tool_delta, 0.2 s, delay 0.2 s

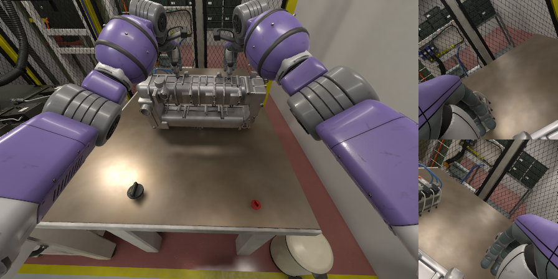R 74 206 607, -4 98 19, -6 -19 98, 37, tips 14 15 125, 21 67 125, 4 68 125, -13 67 121. L -126 205 611, 6 98 18, 1 18 -98, 36, tips 14 -16 125, 21 -67 126, 4 -67 126, -12 -67 121. Base. Head 3 45. Camera 1396, 0 70 71, 100 0 0

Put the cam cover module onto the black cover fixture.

R497508518499499501480t499520498i500500500m500499500r500500500 L498492519502500500480t503479497i500500500m500500500r500500500
